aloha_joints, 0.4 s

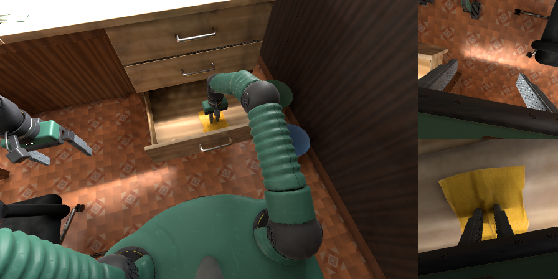R joints 6 70 15 65 -19 48 9, 610 -175 473, -1 0 -100, -5 100 0, 22. L joints 19 10 -3 107 1 63 -23, 412 341 774, 0 0 -100, 0 100 0, 110. Torso joints 346. Base. Head -14 63. Camera 95 -15 1313, 44 -11 -89, -25 -97 0
[0.340, 0.168, -0.057, 1.875, 0.012, 1.098, -0.401, 1.00, 0.102, 1.219, 0.258, 1.134, -0.324, 0.832, 0.158, 0.20, 0.346, 0.000, 0.000, 0.000, -0.252, 1.099]

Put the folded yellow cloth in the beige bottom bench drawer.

[0.339, 0.169, -0.056, 1.874, 0.012, 1.099, -0.400, 1.00, 0.100, 1.230, 0.258, 1.127, -0.327, 0.825, 0.151, 0.14, 0.346, 0.000, 0.000, 0.000, -0.254, 1.099]
